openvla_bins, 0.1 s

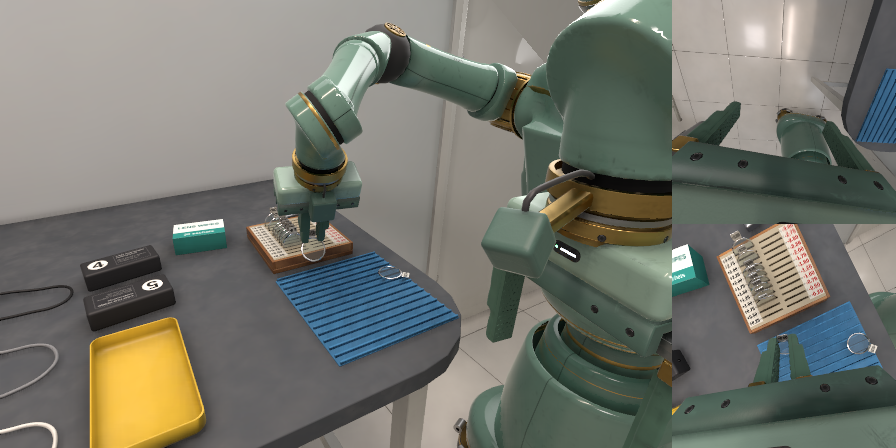R -36 13 626, -11 64 76, 97 -12 23, 13. L 158 109 291, 1 91 42, -33 -39 86, 110. Camera 358, -1 -91 -42

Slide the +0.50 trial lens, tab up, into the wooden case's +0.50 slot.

124 125 135 158 113 134 24 128 128 128 128 128 128 255
